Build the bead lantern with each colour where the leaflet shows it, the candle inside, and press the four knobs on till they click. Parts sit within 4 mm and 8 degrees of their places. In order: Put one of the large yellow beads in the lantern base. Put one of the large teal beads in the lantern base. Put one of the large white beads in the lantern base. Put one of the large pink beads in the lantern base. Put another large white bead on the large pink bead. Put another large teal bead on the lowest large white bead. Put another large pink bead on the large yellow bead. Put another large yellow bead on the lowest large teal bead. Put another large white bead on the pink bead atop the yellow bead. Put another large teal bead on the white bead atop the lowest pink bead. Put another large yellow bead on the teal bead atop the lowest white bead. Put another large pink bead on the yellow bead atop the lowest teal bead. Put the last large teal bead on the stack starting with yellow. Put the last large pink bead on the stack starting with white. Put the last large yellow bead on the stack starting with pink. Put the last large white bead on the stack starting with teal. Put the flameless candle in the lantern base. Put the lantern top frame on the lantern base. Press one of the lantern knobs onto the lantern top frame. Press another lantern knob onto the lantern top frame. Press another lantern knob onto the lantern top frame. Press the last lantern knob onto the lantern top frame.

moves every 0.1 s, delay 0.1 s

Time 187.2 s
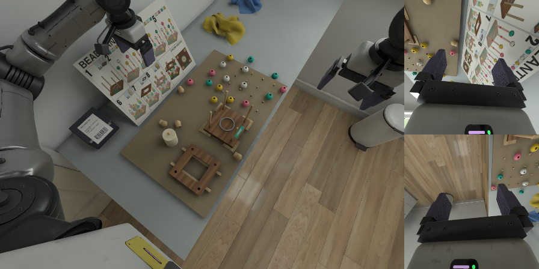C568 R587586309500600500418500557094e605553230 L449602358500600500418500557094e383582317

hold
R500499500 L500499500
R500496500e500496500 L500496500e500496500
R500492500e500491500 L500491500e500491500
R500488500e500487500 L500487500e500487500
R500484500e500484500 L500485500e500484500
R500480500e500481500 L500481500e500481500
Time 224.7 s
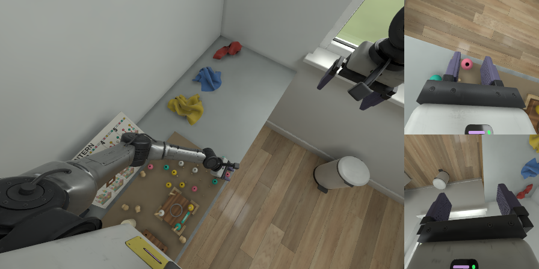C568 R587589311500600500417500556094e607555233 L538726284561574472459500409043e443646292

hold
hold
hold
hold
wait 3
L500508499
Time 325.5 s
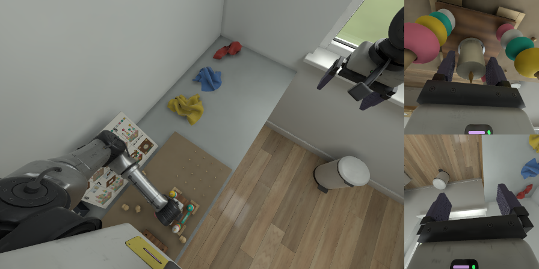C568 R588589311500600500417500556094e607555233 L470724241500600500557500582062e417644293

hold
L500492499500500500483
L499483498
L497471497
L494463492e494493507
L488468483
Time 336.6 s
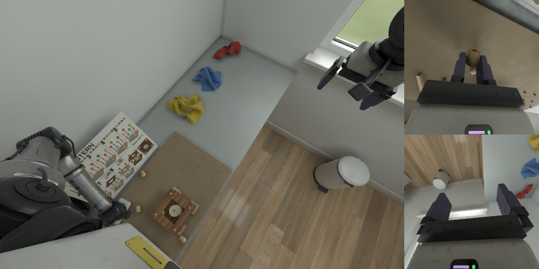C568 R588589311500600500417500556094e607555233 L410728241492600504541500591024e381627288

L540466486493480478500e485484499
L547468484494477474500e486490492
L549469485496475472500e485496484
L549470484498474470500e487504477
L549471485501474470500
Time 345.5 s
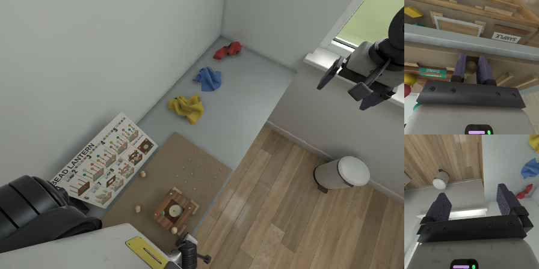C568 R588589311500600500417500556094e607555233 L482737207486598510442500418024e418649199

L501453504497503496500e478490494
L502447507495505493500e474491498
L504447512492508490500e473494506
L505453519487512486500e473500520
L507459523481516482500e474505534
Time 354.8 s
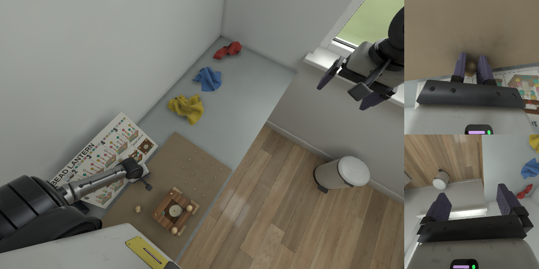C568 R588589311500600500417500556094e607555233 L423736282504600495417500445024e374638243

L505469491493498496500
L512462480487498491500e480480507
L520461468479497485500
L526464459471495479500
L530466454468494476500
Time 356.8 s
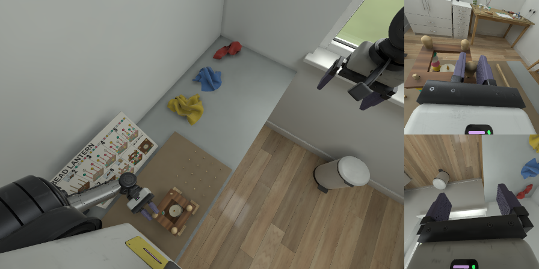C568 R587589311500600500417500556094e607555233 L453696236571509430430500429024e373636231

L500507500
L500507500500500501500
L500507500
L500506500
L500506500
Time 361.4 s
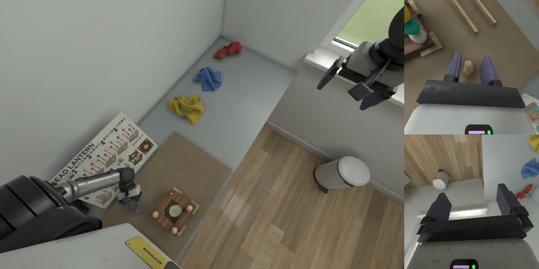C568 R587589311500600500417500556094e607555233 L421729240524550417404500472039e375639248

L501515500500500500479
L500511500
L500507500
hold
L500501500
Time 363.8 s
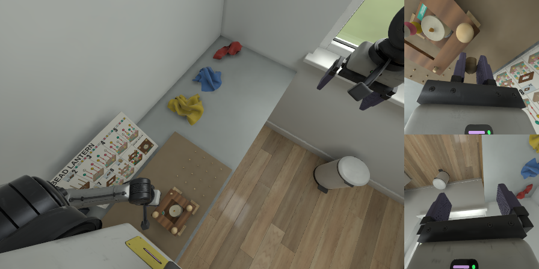C568 R587589311500600500417500556094e607555233 L452702251500600494400500509024e374638242

L535495513530511495500
L525497509523509496500
L516499505514506497500
L507500503507503498500
hold
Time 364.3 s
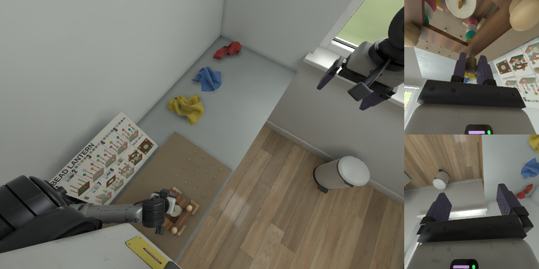C568 R587589311500600500417500556094e607555233 L466700257509593534403500524024e381643238

hold
hold
hold
L500502501500500501490
L500504501
L500506501
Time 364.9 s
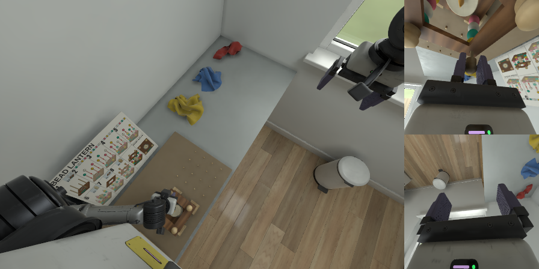C568 R588589311500600500417500556094e607555233 L466700257508593535403500525024e381644238

L500507501
L500507500
L500507500
L500508500
L500509500
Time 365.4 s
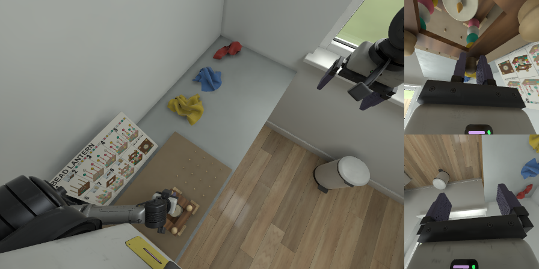C568 R587589311500600500417500556094e607555233 L466704257509593535403500525024e382644237

L500510500
L500511500499500500500
L500511500
hold
hold
L500505500e500501505
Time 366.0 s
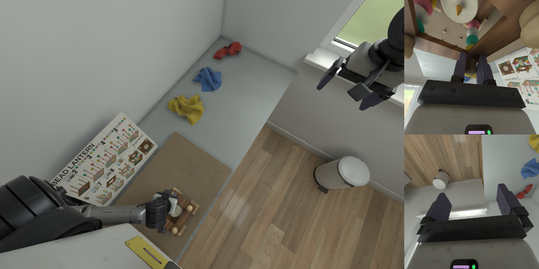C568 R587589311500600500417500556094e607555233 L466705257509593536403500525024e383644237

L500502500
L500501500
L500499500
hold
hold
L500500500500500500512
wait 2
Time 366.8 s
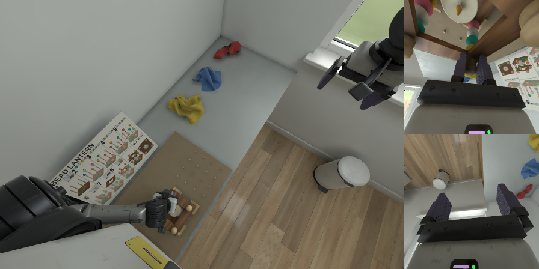C568 R587589311500600500417500556094e607555233 L466705257508593535403499525024e382644238

hold
hold
hold
hold
hold
L499493501
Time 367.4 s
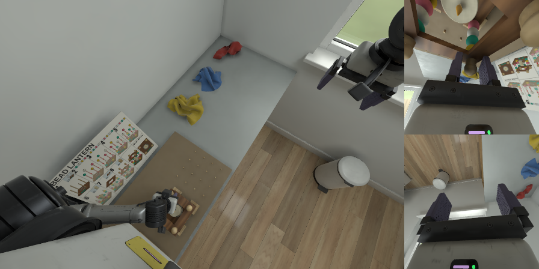C568 R587589311500600500417500556094e607555233 L466705257509593535403500525036e382644238

L498484504
L492475511
L487471519500500500540
L479480530500500500540e479482527
L473492538500500500540e476476535
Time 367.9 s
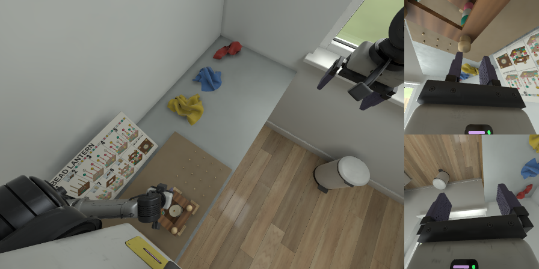C568 R588589311500600500417500556094e607555233 L460693265509593535403500525038e375639245

L470503542500500500540e477474534
L472509539500500500540e481476529
L479509529500500500538e487482520
L487505519e493488513
L494503508
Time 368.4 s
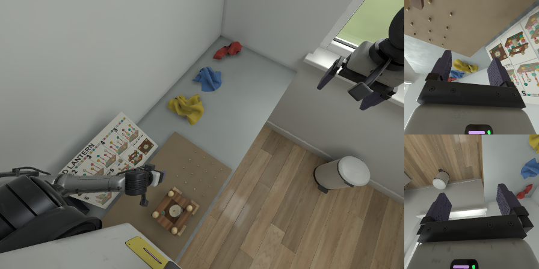C568 R587589311500600500417500556094e607555233 L448696282509593535403500525079e367629257

hold
hold
hold
hold
hold
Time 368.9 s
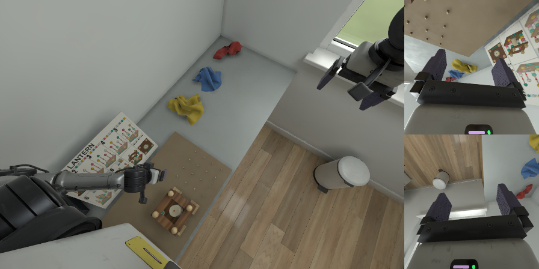C568 R587589311500600500417500556094e607555233 L447697283509593535403500525094e366627259

hold
hold
hold
hold
hold
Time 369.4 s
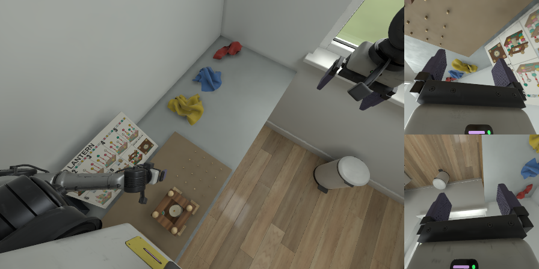C568 R588589311500600500417500556094e607555233 L447697283509593535403500525094e366627259

done
